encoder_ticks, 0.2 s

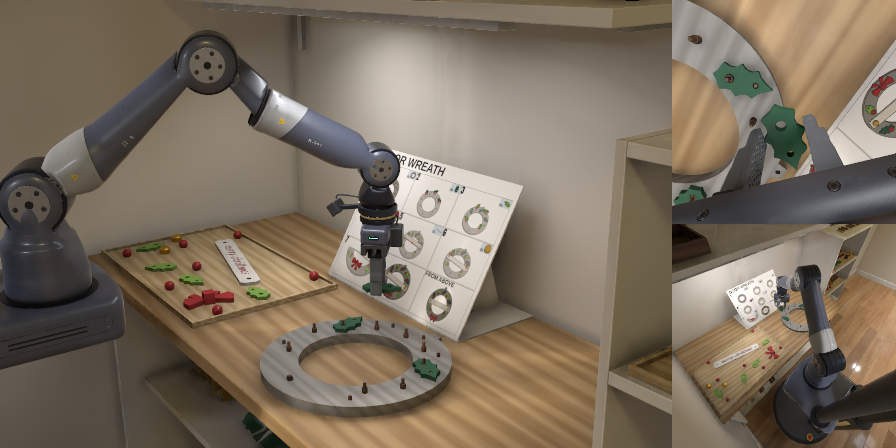R joints 26 60 59 0 62 17, 581 -252 891, -1 1 -100, 68 73 0, 39. Torso joints 538. Base. Camera -245 -1414 1460, 51 80 -30, 84 -54 -3
2342,2726,2720,2050,2749,2244,39,538,0,0,2048

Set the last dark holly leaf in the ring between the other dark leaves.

2391,2772,2636,2045,2785,2232,34,538,0,0,2048
